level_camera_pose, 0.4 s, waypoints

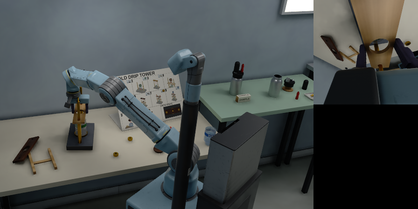R -355 990 1666, 1 100 1, 99 -1 10, 57. Base. Camera 1159, 3 49 87, 100 -6 0
R411748667501600501599499510057 B500500500

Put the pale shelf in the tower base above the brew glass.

R411748667500600502599499510068
